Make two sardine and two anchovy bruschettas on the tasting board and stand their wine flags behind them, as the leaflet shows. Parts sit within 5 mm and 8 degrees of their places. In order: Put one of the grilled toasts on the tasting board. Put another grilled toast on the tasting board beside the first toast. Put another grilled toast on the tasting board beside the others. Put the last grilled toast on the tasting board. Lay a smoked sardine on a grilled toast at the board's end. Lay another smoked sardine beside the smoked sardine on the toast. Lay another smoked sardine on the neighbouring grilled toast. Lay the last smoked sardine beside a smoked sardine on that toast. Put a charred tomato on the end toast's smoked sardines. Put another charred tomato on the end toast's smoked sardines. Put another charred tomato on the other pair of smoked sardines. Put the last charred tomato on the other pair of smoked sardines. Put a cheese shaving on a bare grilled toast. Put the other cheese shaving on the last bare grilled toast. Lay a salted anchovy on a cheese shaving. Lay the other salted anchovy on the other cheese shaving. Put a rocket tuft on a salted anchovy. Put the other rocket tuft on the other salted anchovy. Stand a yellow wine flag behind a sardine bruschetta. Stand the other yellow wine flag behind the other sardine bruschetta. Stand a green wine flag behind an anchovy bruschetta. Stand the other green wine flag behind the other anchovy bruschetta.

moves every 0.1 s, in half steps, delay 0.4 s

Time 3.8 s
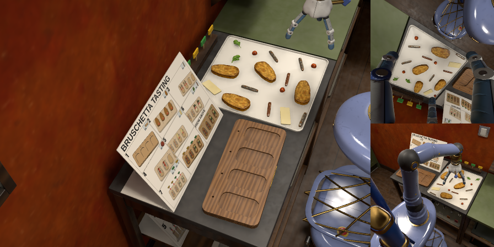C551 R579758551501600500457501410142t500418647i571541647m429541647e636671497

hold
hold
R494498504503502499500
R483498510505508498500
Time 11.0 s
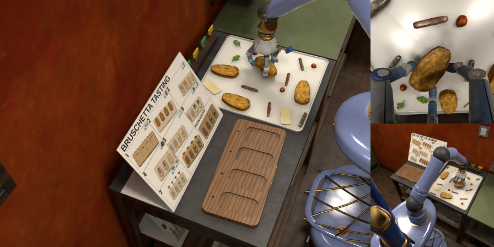C551 R544810567499600500416500446063t500456645i532519644m469519644e593695528

R473482384498546499500
R470492372498556499500
R470498370498562499500
R471500368498566499500
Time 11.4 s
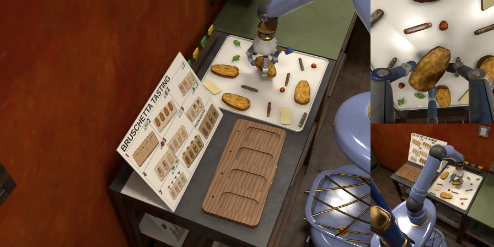C551 R541804556499600501409499458063t500455645i532519644m468518644e594690520

R473502374498570499500
R472502375498572499500
R472502375498572499500
R472502375497574501500
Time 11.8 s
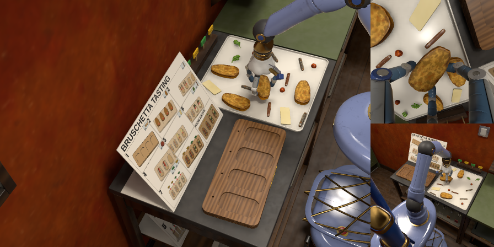C551 R534803529499600501400499501063t500455645i532519644m468518644e592686504

R472502375497574501500e487510423
R473500378498574499500
R472500377498572499500
R472502375497572501500
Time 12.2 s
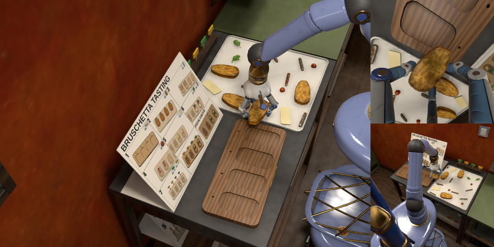C551 R528803502499600501414499552063t500455645i532519644m468518644e589687489

R472502375497572501500
R471500375498570499500
R470500372498566499500
R472500371500562500500
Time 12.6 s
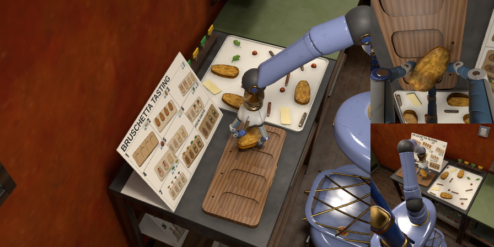C551 R522804476500600500452499588063t500455645i532519644m468518644e587691472

R473500378499554502500
R475502390499546502500
R479502415497534501500
R486500442497520501500
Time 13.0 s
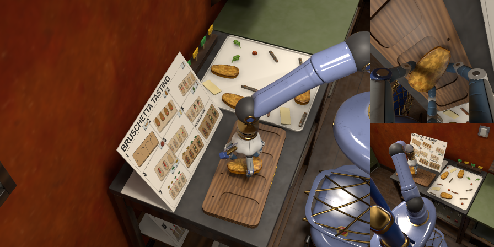C551 R516804449500600501499499600063t500455645i532519644m468518644e585699457

R493498471497510501500
hold
hold
R500500500
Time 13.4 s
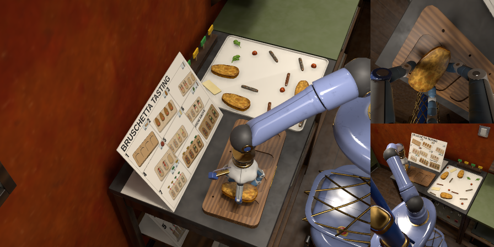C551 R511804429499600500525500597063t500455645i532519644m468518644e584707447

hold
hold
hold
hold
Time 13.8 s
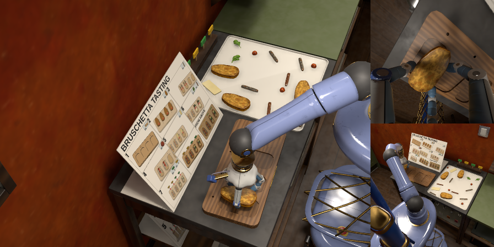C551 R511804429499600500526501597063t500455645i532519644m468518644e584708447

hold
R499498502
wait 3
R498518495502500501500
R496534490
R495538491
R497530497
R500518500
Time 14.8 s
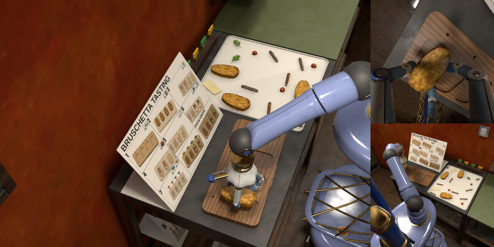C551 R510805429499600500526500597063t500455645i532519644m468518644e583709446

R500506500
hold
hold
hold
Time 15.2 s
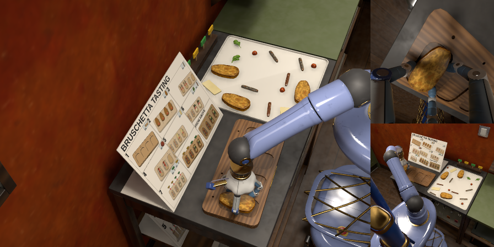C551 R510812427499600500526500597063t500455645i532519644m468518644e581712445

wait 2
R502502501t500506499i500496500m500497500
Rt500499500i499500500m501500500
Rt500499501i501500501m499500501
R500498500t500499501i502501502m498501502
R500488500t500499501i503501502m497501502
R500474504t500498500i503501501m496501501
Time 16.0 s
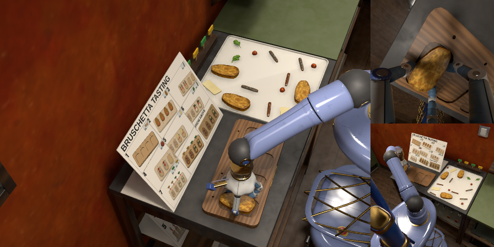C551 R510812427499600500526500597064t500454645i532519645m468519644e581712445

R502458525502496501500t500497500i506503500m494503500
R503450554502492501500t500498500i506503500m494504500
R504456593500486500500i506503500m494504500
R503472625501478498500t500501500
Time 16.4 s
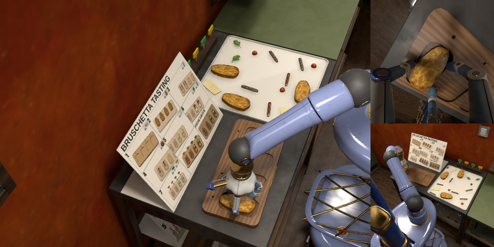C551 R510809427499600500526500597070t500452646i535521646m466520646e582711445

R505484643501472498500
R505492648501470498500e496468566
R505494648501466498500e494476565
R505494648503464499500
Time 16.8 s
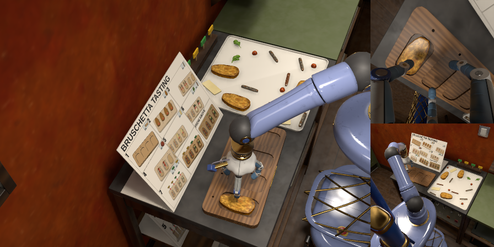C551 R511801445498600501516499599081t500450646i541524646m459524646e584701455

R505494648502466501500
R505494648500466500500
R505496648501466498500
R504496645503468499500
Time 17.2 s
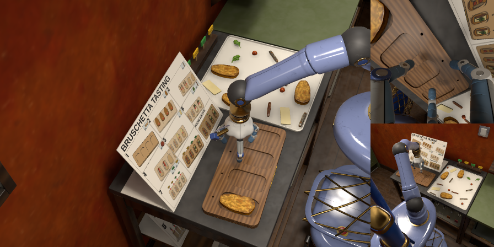C551 R512799480499600501488499599081t500451646i542524646m458524646e583695469

R505496637502472501500
R506494624502476501500
R503496597500484500500
R503498564500490500500
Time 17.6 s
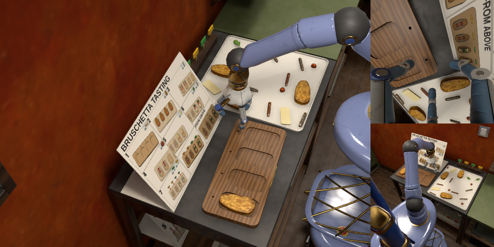C551 R514798511500600501465499594081t500451646i542524646m458524646e581694485

R501498533
R501498513
hold
hold
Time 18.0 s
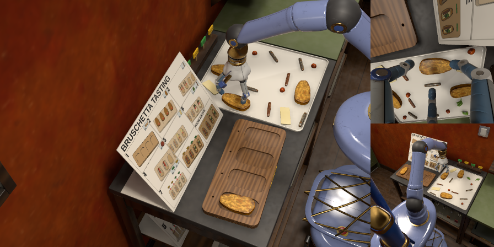C551 R515798528500600500456500590081t500451646i542524646m458524646e579696496

hold
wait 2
R502522496
R502548494
R502570494501502498500
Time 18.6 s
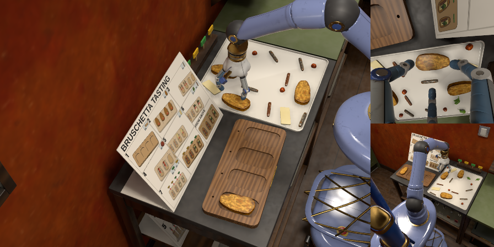C551 R515798530499600501455499589081t500451646i542524646m458524646e579696497

R502576496
R501560498
R502538501
R506520507
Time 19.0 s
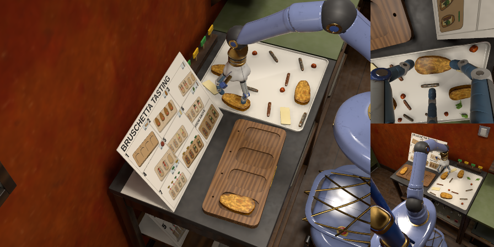C551 R515809529500600501456499590081t500451646i542524646m458524646e576699497

R509514510
R507514509502500501500
R506514507t500501501
hold
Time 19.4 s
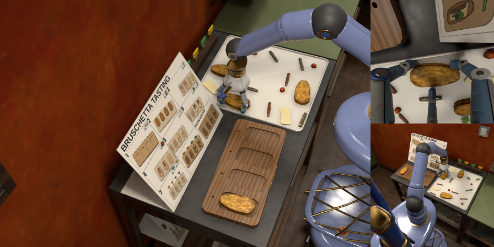C551 R515815529500600501456499590081t500451646i542524646m458524646e573703498

Ri501501500
Rt500503500i497499500m502499501
Rt500508496i493496495m507496495
Rt500512492i490494492m509495492
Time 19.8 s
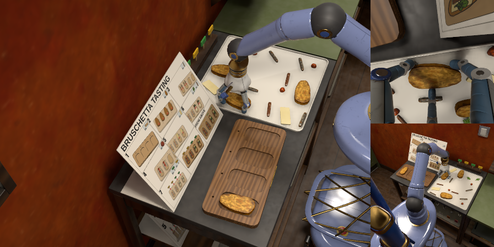C551 R516817531500600501456499590081t500451647i542524646m459524646e573704499

Rt500506500i493496499m507496499
Rt500506502i492496501m509495500
Rt500507501i489496500m513492499
R500498500
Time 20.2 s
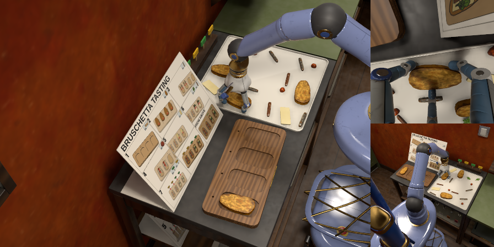C551 R516817531500600501456499590068t500458643i536520642m464521642e573704499

R500494500m513493497
R500486500
R500480500i490498498m512494497
R500476500
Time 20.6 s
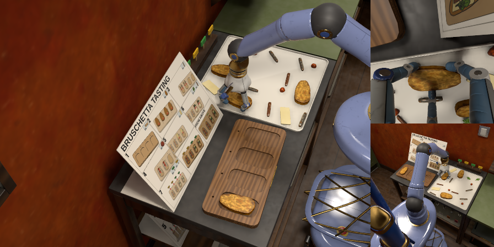C551 R516817531500600501456499590065t500460645i534519644m463521644e573704499

R500474500
R500474500
R502484501
hold
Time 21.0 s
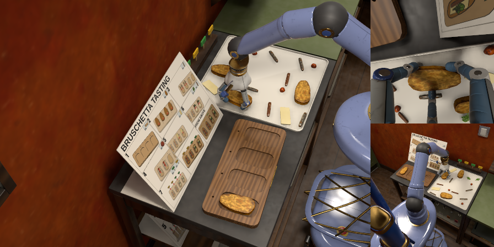C551 R516813531500600501456499590065t500461645i534519644m463521644e574702498

Ri489499498
hold
R499496497
R500480489
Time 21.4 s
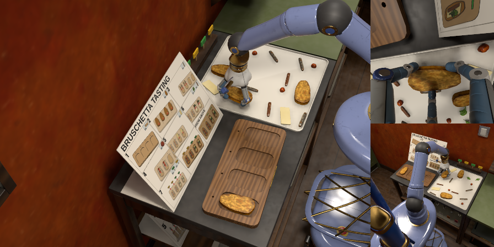C551 R516810531500600501456499590065t500461644i534519644m463521644e575700498

R500464474
R501458435500498500500
R501466396500494500500
R502480368500492500500
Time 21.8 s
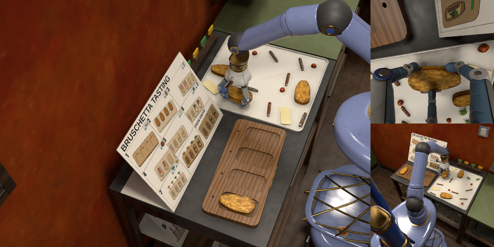C551 R516807529500600501456499590065t500461644i533520644m463521644e576699497

R502492357498490499500
R502498351498490499500
R502500351498490499500
R502498351500488500500
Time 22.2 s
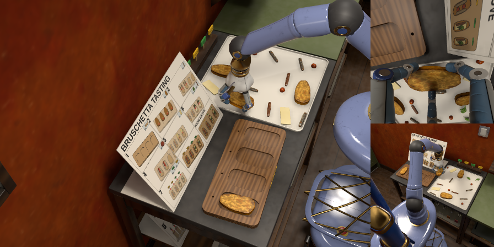C551 R516801507499600502452498588065t500461644i533520644m463521644e581693488

R502500351500488500500e510510430
R502504351498490499500
R502510357498492499500
R503526380498494499500
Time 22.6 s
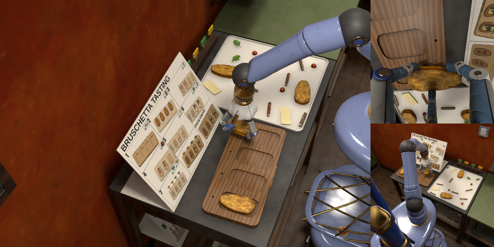C551 R516801475499600502445498584065t500461644i533520644m463521644e584692475

R501542409500496500500
R500544450
R501536483
R501522498497498501500t500505499i490499498m513495497
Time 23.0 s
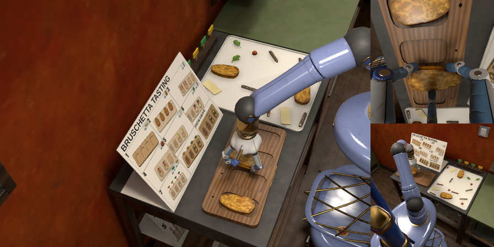C551 R516804450499600501441499581065t500461644i533520644m463521644e585697461

hold
hold
hold
hold
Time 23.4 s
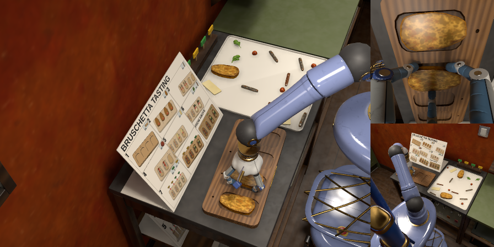C551 R516812443499600501440499580065t500461644i533520644m463521644e582702457

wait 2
R504500502t500502500i495499499m507497499
R504502502t500499500i499500500m501500500
Rt500499501i501501501m499500501
R500498500t500498502i501501503m499501503
R500488500t500498502i502501503m499501503
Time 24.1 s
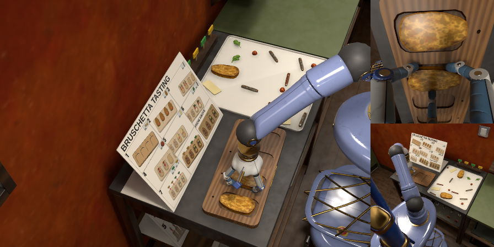C551 R516812443499600501440499580065t500461644i533520644m463521644e582702457

R500476504t500497501i502501502m498501502
R500462522t500495500i505503500m497502500
R497454544t500494500i505503500
R492458581i505502500
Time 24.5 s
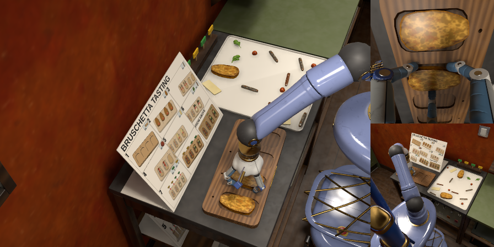C551 R517811443499600501440499580070t500458646i536521646m460523646e583701458

R489470613
R487484633500498500500t500499500
R487492638t500499500
R487496638
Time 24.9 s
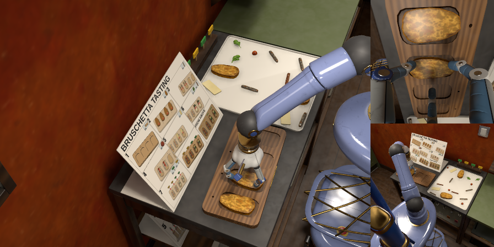C551 R516803452499600501440499580080t500452647i541524647m458524646e585696463

R486498640503500499500
R487498638503498499500
R487496638
R489496639
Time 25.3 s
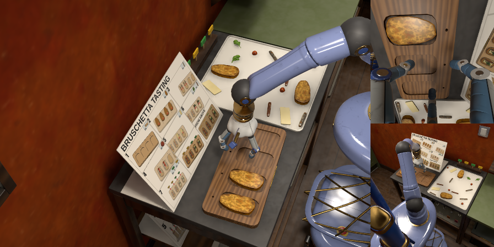C551 R514800477499600500439499579082t500451647i542524647m457525646e583693476

R487498638
R485498637502498501500
R486498640
R489496639
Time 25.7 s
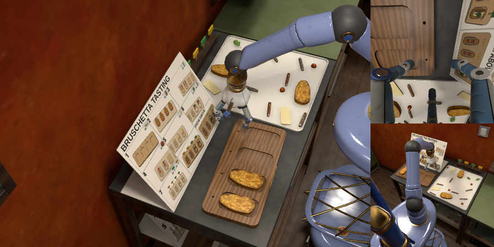C551 R511800511500600501438499579082t500451647i542524647m457525646e579696490

R488496636
R487496627500498500500
R488498615
R492500586
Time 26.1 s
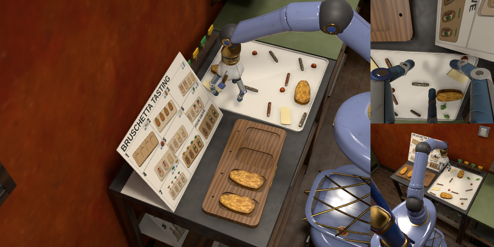C551 R509799540500600501437499578082t500451647i542524647m457525646e575702504

R495498559
R498498530
hold
R499500502
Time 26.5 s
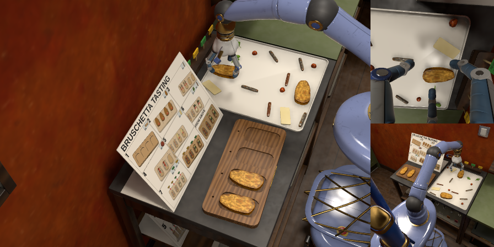C551 R507799562501600501437500577082t500451647i542524647m457525646e571714519

hold
hold
hold
hold
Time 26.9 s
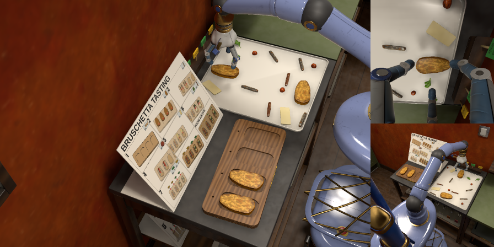C551 R507799567500600501437500577082t500451647i542524647m457525646e571716521

R504522502
R507548505502498501500
R506568507
R504574506
R503560503
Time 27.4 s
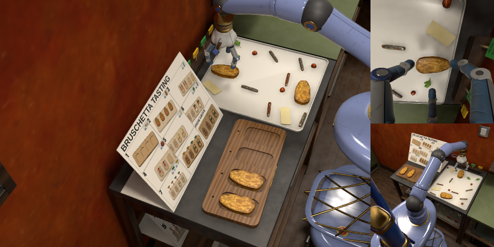C551 R507800567500600501437499577082t500451647i542524647m457525646e571716521

R500538500
R500516500
R500506500
R500500500
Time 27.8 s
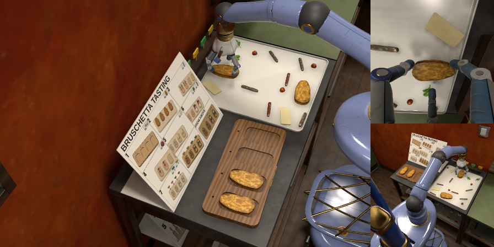C551 R508813569500600502436499577082t500451647i542524647m457525646e569721523

Ri500501500
Rt500503500i497499500m502499500
Rt500508496i493496496m507496497
Rt500511493i492495494m509495494
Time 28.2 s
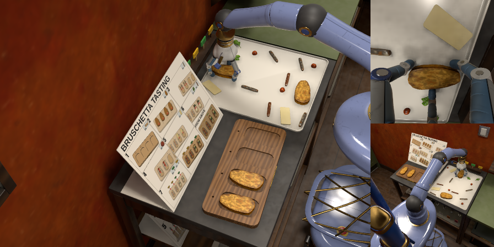C551 R508817569500600502436499577082t500451647i542524647m457525646e568722523

Rt500506500i493496499m507496500
Rt500506500i491496499m509495500
Rt500508500i489495499m512492499
Rm512492497
Ri492498498m513492497
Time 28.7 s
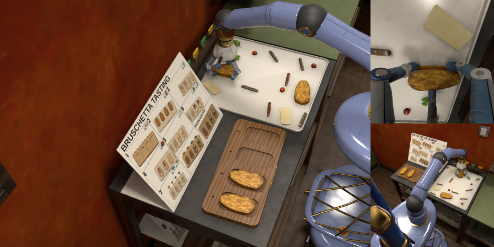C551 R508817569500600502436499577067t500459642i535520643m463522643e568722523

Ri493500498m512493497
hold
Ri493501499
R500494500
